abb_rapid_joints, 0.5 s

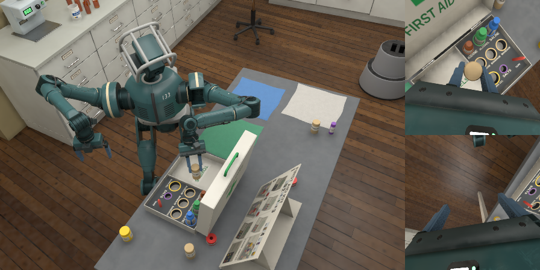R joints -24 138 41 103 -47 87 -142, 406 -255 228, 0 0 -100, 0 100 0, 110. L joints 104 46 -85 118 -103 91 75, 478 165 155, 50 3 -87, 6 -100 0, 36. Torso joints 254. Base. Camera 1366 211 1343, -67 0 -74, 8 99 -8
T_ROB_R: MoveAbsJ [-23.9,137.6,40.5,102.6,-47.2,86.7,-141.9], vmax, fine, tool0;
T_ROB_R: g_MoveTo 110.0;
T_ROB_L: MoveAbsJ [104.1,45.9,-85.3,118.1,-103.3,90.9,74.5], vmax, fine, tool0;
T_ROB_L: g_MoveTo 35.7;
Set_torso [253.8];
Set_base [0.0,0.0,0.0];

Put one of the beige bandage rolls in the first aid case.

T_ROB_R: MoveAbsJ [-23.8,137.7,40.7,102.4,-47.0,87.0,-142.0], vmax, fine, tool0;
T_ROB_L: MoveAbsJ [100.7,30.1,-89.8,99.5,-108.9,84.9,73.2], vmax, fine, tool0;
T_ROB_L: g_MoveTo 30.9;
Set_torso [252.1];
